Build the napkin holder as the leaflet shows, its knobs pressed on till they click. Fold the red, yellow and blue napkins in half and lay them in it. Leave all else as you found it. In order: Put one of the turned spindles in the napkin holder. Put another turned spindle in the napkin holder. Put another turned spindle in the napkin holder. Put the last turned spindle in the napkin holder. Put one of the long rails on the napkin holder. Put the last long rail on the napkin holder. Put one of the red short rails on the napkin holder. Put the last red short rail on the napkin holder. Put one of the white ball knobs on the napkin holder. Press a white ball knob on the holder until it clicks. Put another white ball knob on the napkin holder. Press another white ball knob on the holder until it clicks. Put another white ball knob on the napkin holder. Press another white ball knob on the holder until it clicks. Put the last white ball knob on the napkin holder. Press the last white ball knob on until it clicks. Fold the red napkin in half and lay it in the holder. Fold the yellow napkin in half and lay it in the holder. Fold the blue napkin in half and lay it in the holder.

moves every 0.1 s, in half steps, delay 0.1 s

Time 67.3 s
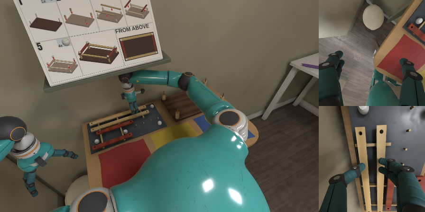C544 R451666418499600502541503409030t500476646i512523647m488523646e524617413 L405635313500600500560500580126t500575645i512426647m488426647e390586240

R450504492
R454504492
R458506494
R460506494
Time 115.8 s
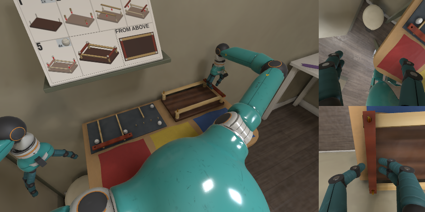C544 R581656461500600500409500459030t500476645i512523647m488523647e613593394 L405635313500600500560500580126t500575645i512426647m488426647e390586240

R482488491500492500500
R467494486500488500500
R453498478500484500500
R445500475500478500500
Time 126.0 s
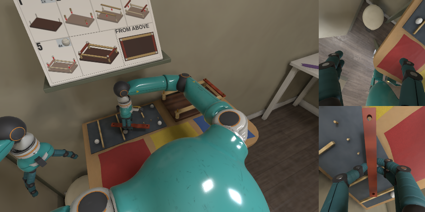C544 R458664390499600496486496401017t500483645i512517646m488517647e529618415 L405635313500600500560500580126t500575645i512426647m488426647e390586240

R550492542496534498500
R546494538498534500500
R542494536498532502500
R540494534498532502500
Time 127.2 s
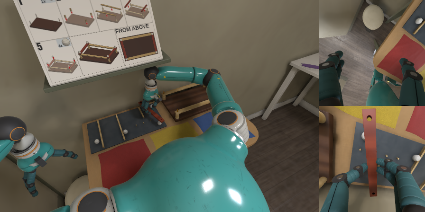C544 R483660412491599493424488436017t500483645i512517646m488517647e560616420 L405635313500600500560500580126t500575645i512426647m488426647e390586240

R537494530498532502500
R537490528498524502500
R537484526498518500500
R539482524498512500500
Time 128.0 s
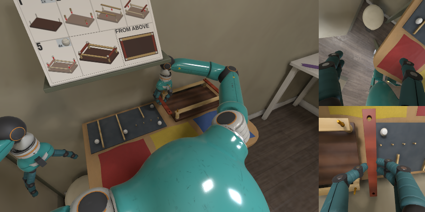C544 R500654424487599494410486459017t500483645i512517646m488517647e579611417 L405635313500600500560500580126t500575645i512426647m488426647e390586240

R531494517504502492500
R529500515504500490500
R529502515506500490500
R525502513506500490500
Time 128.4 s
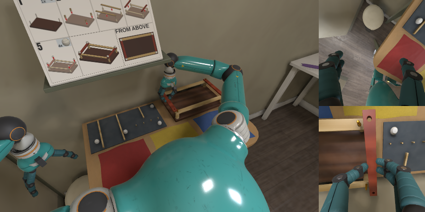C544 R507653428494600497409493460016t500483645i512517646m488517647e583609415 L405635313500600500560500580126t500575645i512426647m488426647e390586240

R520502509504500492500
hold
R504500502500500498500
hold
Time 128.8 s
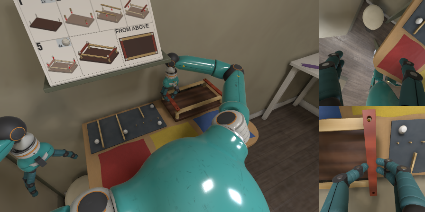C544 R510653429498600499409497460016t500483645i512517646m488517646e584608415 L405635313500600500560500580126t500575645i512426647m488426647e390586240

R500500500
hold
R500502500
R500504500498500500500
R502506500
R502508500
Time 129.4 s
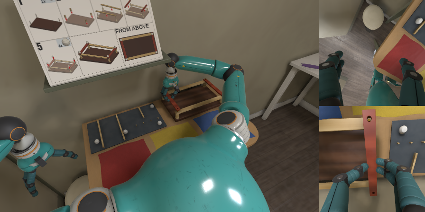C544 R510654429498600498409497460016t500484645i512517646m488517646e584609415 L405635313500600500560500580126t500575645i512426647m488426647e390586240

R500508500
R500508500
R500508500
R500506500
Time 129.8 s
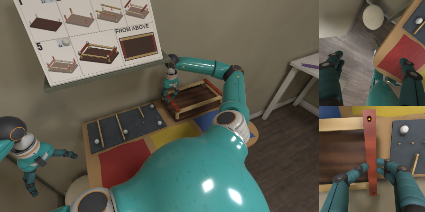C544 R510656429498600498409497460016t500484645i512517646m488517646e584609415 L405635313500600500560500580126t500575645i512426647m488426647e390586240

hold
hold
hold
R500502500
R500504500
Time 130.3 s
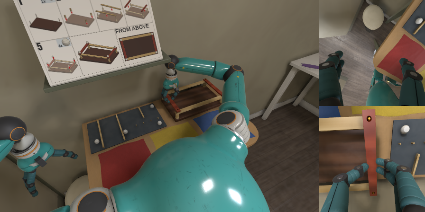C544 R510656429498600498409497460015t500484645i512517646m488516646e584609415 L405635313500600500560500580126t500575645i512426647m488426647e390586240

R500508500
R500508500
R500508500
R500506500
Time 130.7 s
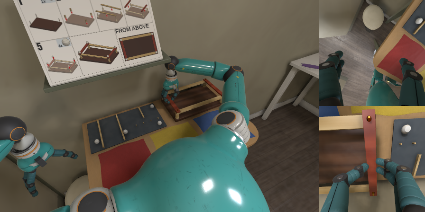C544 R510658429498600498409497460015t500484645i512516646m488516646e584610415 L405635313500600500560500580126t500575645i512426647m488426647e390586240

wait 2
R500500500
hold
Rt500510496i500491497m500490497
Rt500503499i500497499m500497499
Rt500499500i500501500m500501500
Rt500498500i500502500m500503500
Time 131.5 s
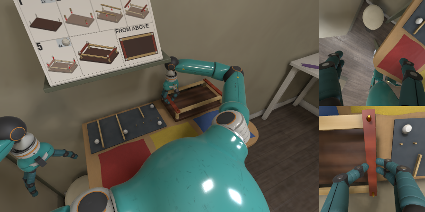C544 R510659429498600498409497460015t500484645i512516646m488516646e584610415 L405635313500600500560500580126t500575645i512426647m488426647e390586240

Rt500497500i500504500m500504500
Rt500496500i500504500m500504500
Rt500494500i500505500m500505500
hold
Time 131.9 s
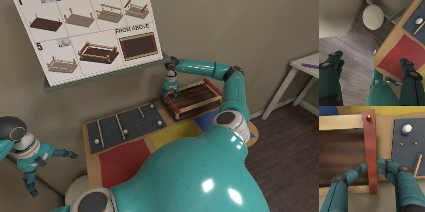C544 R510658429498600498409497460024t500480645i512520646m488521647e584610415 L405635313500600500560500580126t500575645i512426647m488426647e390586240

Rm500502500
hold
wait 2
R500492500500500502500
R500484500500500504500
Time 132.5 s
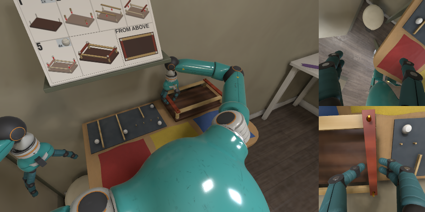C544 R510658429498600498409497460031t500476645i512523647m488523647e584610415 L405635313500600500560500580126t500575645i512426647m488426647e390586240

R496480500498498506500e504486498
R490484498498496506500
R478492497498492506500
R464498494496490506500
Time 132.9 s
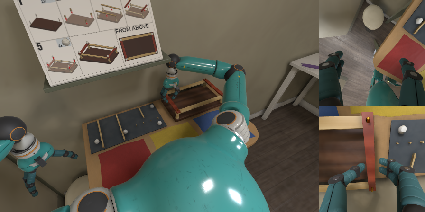C544 R509655429494600497409493458031t500476645i512524647m488523647e585608415 L405635313500600500560500580126t500575645i512426647m488426647e390586240

R458500494496488504500
R458502494498486504500
R460508498500482502500
R462512502502480500500
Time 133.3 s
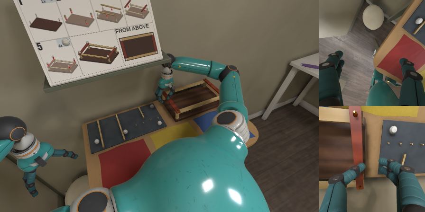C544 R500655428491599494415489449031t500476645i512524647m488523647e576611417 L405635313500600500560500580126t500575645i512426647m488426647e390586240

R462520508506476498500
R463524512508470496500
R463526514508468494500
R465526516510470494500
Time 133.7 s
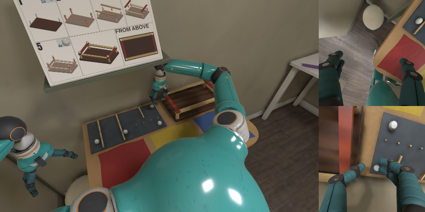C544 R492659429494600496426493433031t500476645i512524647m488523647e566614419 L405635313500600500560500580126t500575645i512426647m488426647e390586240

R469526516510472496500
R471524513508476496500
R477524513504486498500
R483522515
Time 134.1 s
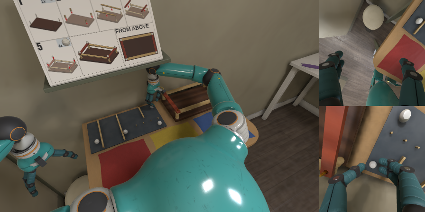C544 R485665432498600501440500420031t500476645i512524647m488523647e559617420 L405635313500600500560500580126t500575645i512426647m488426647e390586240

R489522515500500500500
R490518510
R494510506
hold
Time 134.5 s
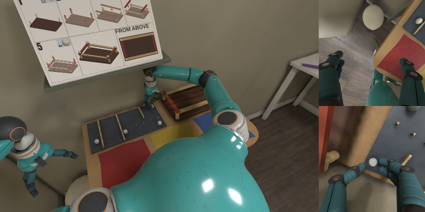C544 R482669435498600501441500419031t500476645i512524647m488523647e556618420 L405635313500600500560500580126t500575645i512426647m488426647e390586240

hold
hold
R500502500
R500506500
R500512498
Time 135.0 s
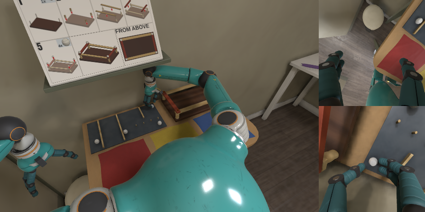C544 R482669435498600501441500419031t500476645i512524647m488523647e556619420 L405635313500600500560500580126t500575645i512426647m488426647e390586240

R500516498
R500516500
R500516500
R500514500
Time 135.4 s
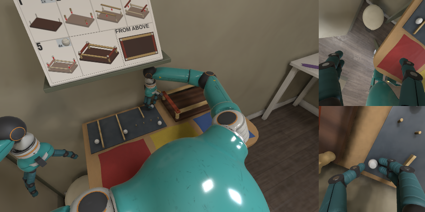C544 R482673435498600501441500419031t500476645i512524647m488523647e556620419 L405635313500600500560500580126t500575645i512426647m488426647e390586240

R500510500
hold
hold
Rt500504500i500496500m500496500
Rt500505500i500495500m500495500
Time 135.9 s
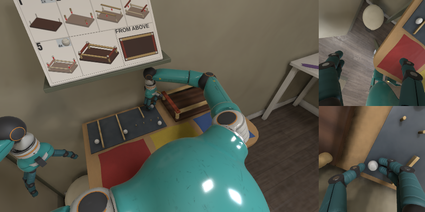C544 R482674435498600501441500419031t500476645i512523646m488523647e556621419 L405635313500600500560500580126t500575645i512426647m488426647e390586240

Rm500495500
Rt500505500i500495500m500495500
Rt500505500i500495500m500495500
Rt500505500m500495500
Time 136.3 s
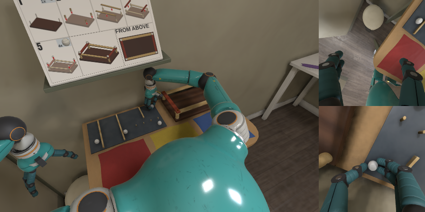C544 R482674435498600501441500419018t500482645i512518646m488517647e556621419 L405635313500600500560500580126t500575645i512426647m488426647e390586240

Rt500505500i500495500m500495500
Rt500499500i500495500m500499500
Rt500503499i500498499m500498499
Rt500506497i500497498m500495498
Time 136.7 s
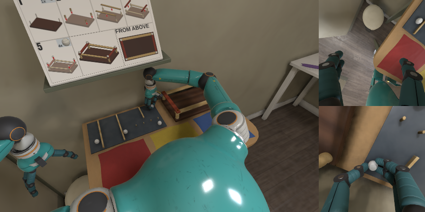C544 R482674435498600501441500419015t500483646i512515647m488515647e556621419 L405635312500600500560500580126t500575645i512426647m488426647e390586240

Rt500510496i500495498m500493497
hold
Ri500494498
hold
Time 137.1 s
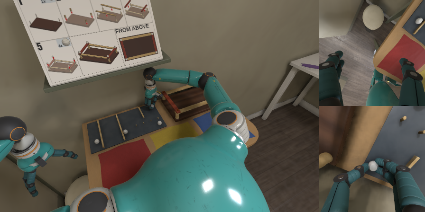C544 R482674435498600501441500419011t500486645i512515646m488514646e556621419 L405635313500600500560500580126t500575645i512426647m488426647e390586240

hold
R500490500
R500480500
R502472500
R504468502
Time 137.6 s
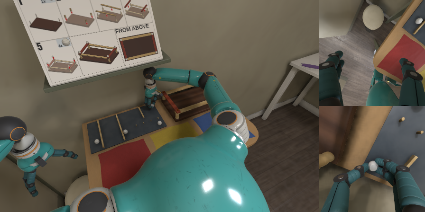C544 R482672435498600501441500419011t500486645i512515646m488513646e556620419 L405635313500600500560500580126t500575645i512426647m488426647e390586240

R510464504498500504500
R520460507496500510500
R528458509495500512500
R531458511495498512500
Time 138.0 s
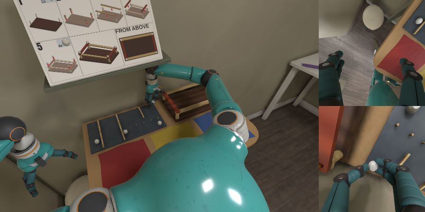C544 R485663436493600500441496419011t500486645i512515646m488513646e563616420 L405635313500600500560500580126t500575645i512426647m488426647e390586240

R529462515496500508500
R529468517496500504500
R527472519498500502500
R527474521
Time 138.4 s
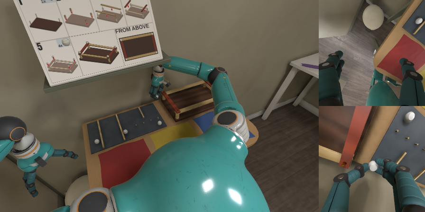C544 R491656439488599497442490419011t500486645i512515646m488513646e568613419 L405635313500600500560500580126t500575645i512426647m488426647e390586240

R525480521500500498500
R521488521502500496500
R517494519502500496500
R517498519502500494500
